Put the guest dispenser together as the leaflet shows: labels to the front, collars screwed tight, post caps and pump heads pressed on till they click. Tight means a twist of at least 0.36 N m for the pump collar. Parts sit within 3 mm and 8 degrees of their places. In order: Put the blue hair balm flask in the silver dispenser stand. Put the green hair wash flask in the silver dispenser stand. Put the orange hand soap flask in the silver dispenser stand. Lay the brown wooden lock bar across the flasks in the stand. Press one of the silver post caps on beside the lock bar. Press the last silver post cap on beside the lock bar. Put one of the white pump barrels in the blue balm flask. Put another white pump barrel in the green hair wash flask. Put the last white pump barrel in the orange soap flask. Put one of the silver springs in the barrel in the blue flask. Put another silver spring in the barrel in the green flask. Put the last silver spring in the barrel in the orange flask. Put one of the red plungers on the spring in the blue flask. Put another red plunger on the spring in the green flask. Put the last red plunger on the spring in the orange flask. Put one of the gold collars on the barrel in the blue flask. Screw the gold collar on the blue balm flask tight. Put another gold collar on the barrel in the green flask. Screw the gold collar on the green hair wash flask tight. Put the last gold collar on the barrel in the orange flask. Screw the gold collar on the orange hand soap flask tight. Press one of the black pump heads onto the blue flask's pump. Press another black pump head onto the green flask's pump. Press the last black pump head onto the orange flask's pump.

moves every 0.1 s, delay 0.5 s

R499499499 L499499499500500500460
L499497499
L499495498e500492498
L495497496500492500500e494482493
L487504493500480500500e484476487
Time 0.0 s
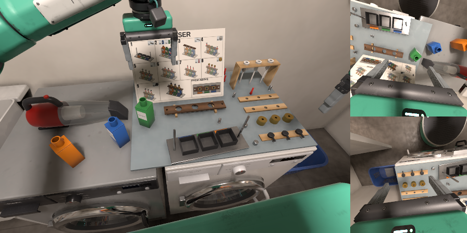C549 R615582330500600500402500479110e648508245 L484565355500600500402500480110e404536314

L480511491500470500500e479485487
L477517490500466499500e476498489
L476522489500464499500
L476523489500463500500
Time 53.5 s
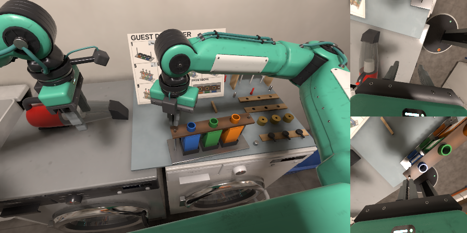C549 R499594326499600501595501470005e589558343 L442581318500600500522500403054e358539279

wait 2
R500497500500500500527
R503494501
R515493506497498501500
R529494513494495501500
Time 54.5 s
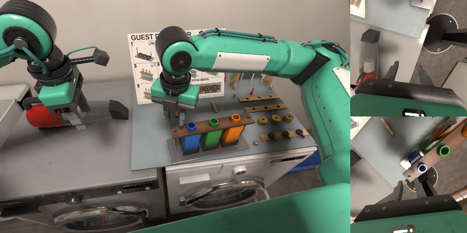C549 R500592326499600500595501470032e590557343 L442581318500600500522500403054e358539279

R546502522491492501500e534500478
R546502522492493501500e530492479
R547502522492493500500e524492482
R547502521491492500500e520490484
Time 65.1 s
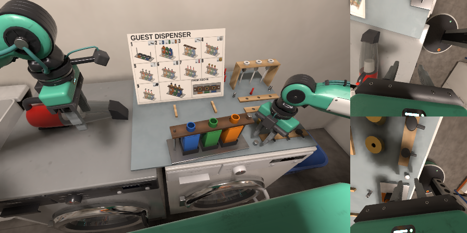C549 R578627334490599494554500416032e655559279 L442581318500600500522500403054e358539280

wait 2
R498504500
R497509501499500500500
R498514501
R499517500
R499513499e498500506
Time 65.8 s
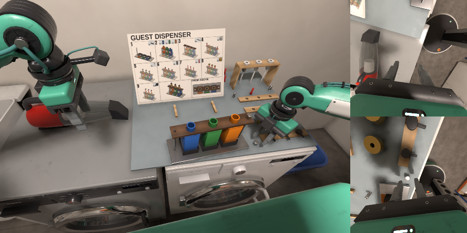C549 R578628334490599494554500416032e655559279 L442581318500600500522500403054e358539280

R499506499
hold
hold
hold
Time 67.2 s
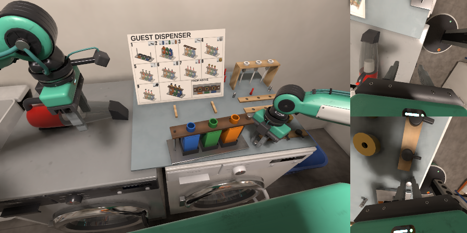C549 R577636335490599493554500416017e654560282 L442581318500600500522500403054e358539280

R499445500
R499445500
R496446499
R486449498500498500500
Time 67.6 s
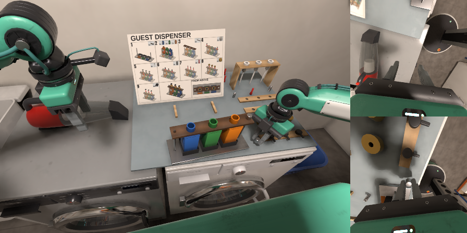C549 R577628335490599493554500416017e654559281 L442581318500600500522500403054e358539280

R475455496500497500500e489491528 Le500501500
R461470495500493500500
R451484494500489500500
R446496493499488500500
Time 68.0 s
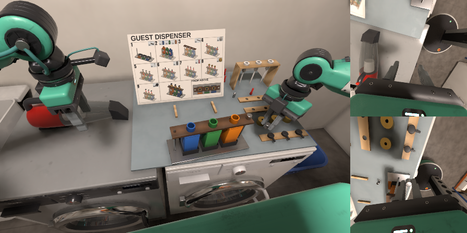C549 R577606335490599493554500416017e655557280 L442581318500600500522500403054e358539280

R445500492499489500500e467493551
R446501492500490501500
R446500492501490501500
R446501492500490501500
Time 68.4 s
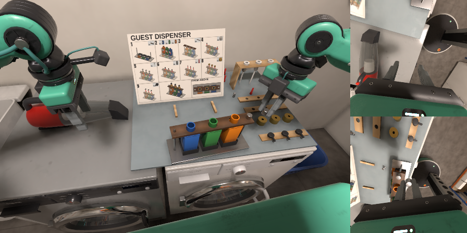C549 R565590333491599493560500420017e651553290 L442581318499600500522500403054e358539280

R446501492500489500500e451495544
R446501493500489500500e450493540
R446501493500490501500
R447501493500490501500
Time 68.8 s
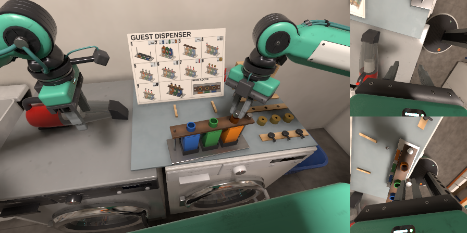C549 R542590330492599491572500431017e638550310 L442581318499600500522500403054e358539279

R450502493501491500500
R462505494501493500500
R475509496500495501500
R489507497e489501504
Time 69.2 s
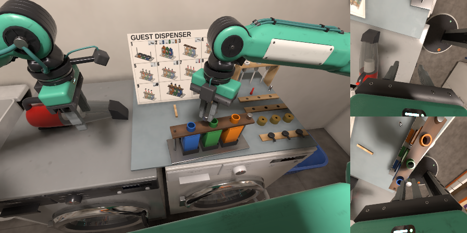C549 R520590327494599490582499443017e618548329 L442581318500600500522500403054e358539279

R498504499e497501501
Re501502500
hold
hold
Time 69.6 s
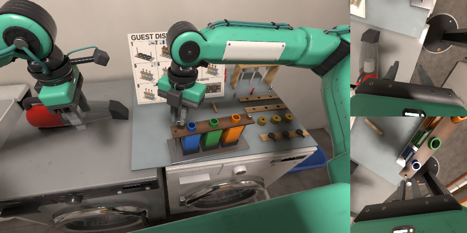C549 R501592325495599489588499453017e597548340 L442581318500600500522500403054e359539279

hold
hold
hold
hold
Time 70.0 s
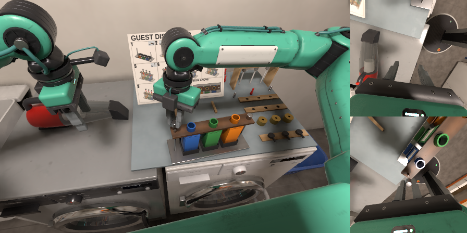C549 R499594325494599489589500454017e594549341 L442581318500600500522500403054e358539279

R501504499
R501510499
R502513499
R502513499
R501510499
R501507499
R501507499
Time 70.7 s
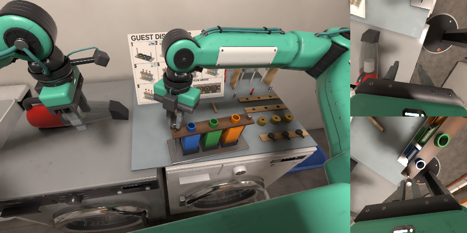C549 R499596325495599489589500454017e594549341 L442581318500600500522500403054e358539279

R501509499
R501509499
R501508499
R501508498
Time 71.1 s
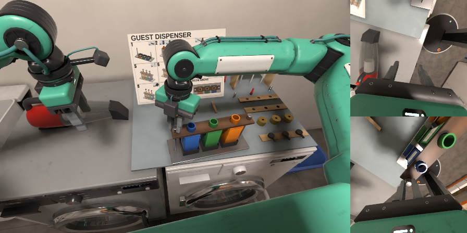C549 R500601325494599489589500454017e595553341 L442581318500600500522500403054e358539279

hold
hold
hold
R501503499
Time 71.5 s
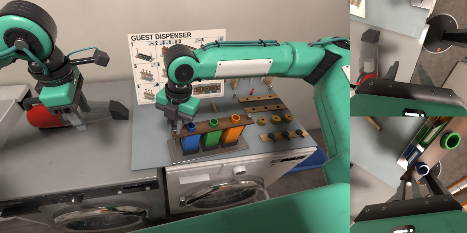C549 R500603325494599489589500454017e595554341 L442581318500600500522500403054e358539280

R501501499
R501500499
R501498499
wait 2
R501498499500500499514
R501498499500500499511
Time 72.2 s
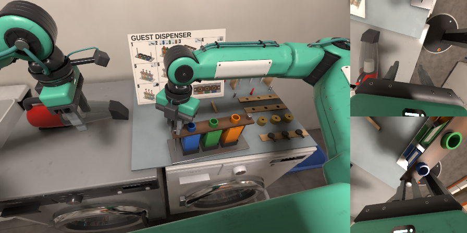C549 R500604325494599489589500454017e595555341 L442581318500600500522500403054e358539280

hold
hold
R500497499
R500493499
R500481499e500489500
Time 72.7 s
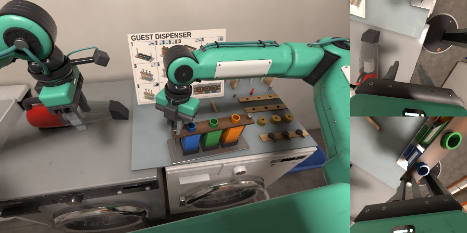C549 R500604325495599489589500454027e595555341 L442581318500600500522500403054e358539279

R501465499e500479499
R500452499e499475499
R500447499e497473498
R500451499e497475498
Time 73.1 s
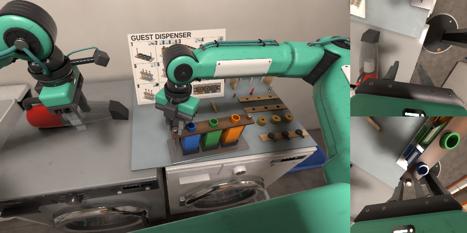C549 R500603325495599489589499454028e595554341 L442581318500600500522500403054e358539279

R500459499
R500471499
R500484499
R501493499
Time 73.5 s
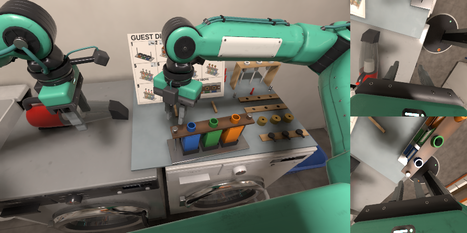C549 R500587325495599489589499454028e594546341 L442581318500600500522500403054e358539279

hold
hold
hold
hold
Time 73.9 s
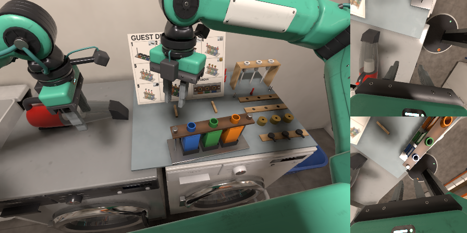C549 R500572325495599489589499454028e593537340 L442581318500600500522500403054e358539280

B500499501
B501495511
B503488528
B504482545
B505478553
B505479550
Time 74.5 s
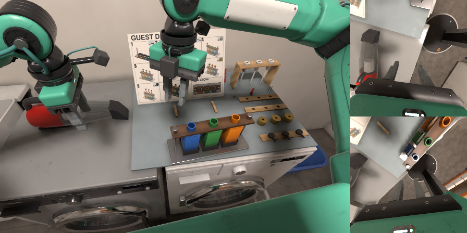C549 R500571325495599489589499454028e593536340 L442581318500600500522500403054e358539279

B504484539
B502492521
hold
hold
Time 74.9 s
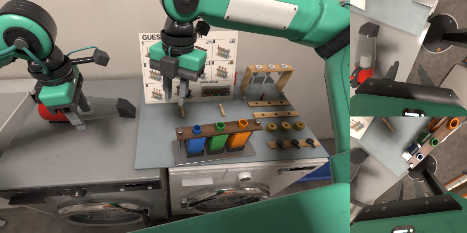C549 R500571325495599489589499454028e594536338 L442581318500600500522500403054e359539282

hold
hold
R501499500
hold
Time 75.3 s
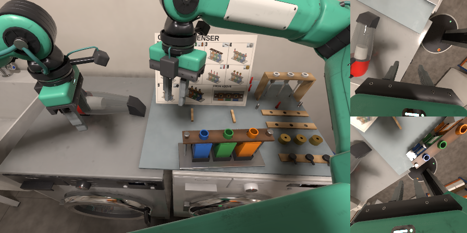C549 R500571325495599489589499454028e592536340 L442581318500600500522500403054e358539279

hold
R500495499500500500510
R503493501
R518496510501501500500
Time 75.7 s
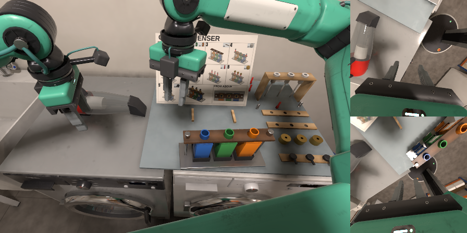C549 R500571325495599489589499454028e593536340 L442581318500600500522500403054e358539279

R534502521501502500500
R545506528501503499500
R547509530501503499500e541512482
R547510530502503499500e539511480
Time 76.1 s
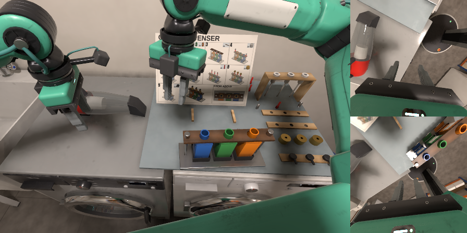C549 R500570325495599489589499454037e593536340 L442581318500600500522500403054e358539279

R546510529502503499500e537511479
R546510529502503499500
R546510529502503499500
R546510530501504499500
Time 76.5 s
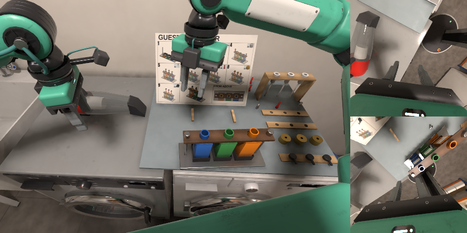C549 R514571335495599490587499451038e604539336 L442581318500600500522500403054e358539279

R546510530501504499500
R546510530502503499500
R546510529502503498500e518506483
R546509529502503498500e515504485
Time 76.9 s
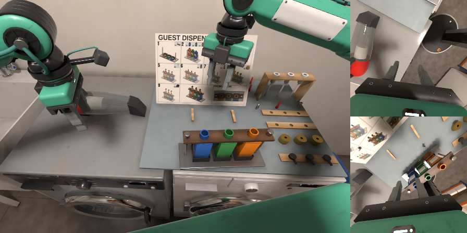C549 R533576348496600493585500448038e620544327 L442581318500600500522500403054e358539279

R545509530502503499500e512503487
R545510530502503499500
R545510529502503499500
R545509529502503498500
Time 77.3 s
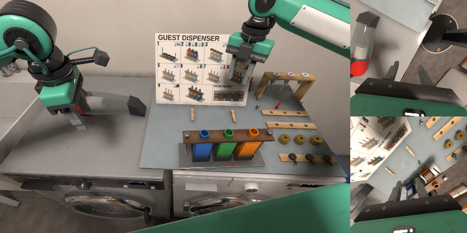C549 R552580361496600494582500443038e630549318 L442581318500600500522500403054e358539279

R545509530502503498500
R545509530502503499500
R545510530502503499500e499500501
R545509529502503498500
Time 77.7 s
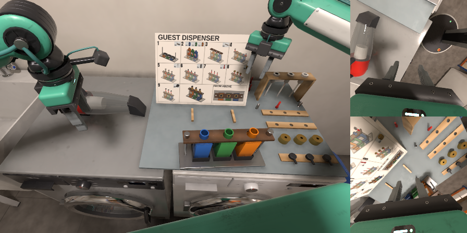C549 R572585374497600496580500440038e636550312 L442581318500600500522500403054e358539279

R542509528502503498500
R532512522502503499500
R520514514
R509510506
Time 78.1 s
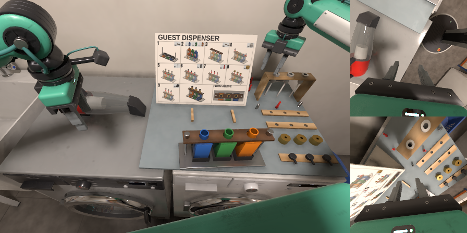C549 R591589387498600498577500436038e638553310 L442581318500600500522500403054e358539279

R502504501
hold
R498499499
hold
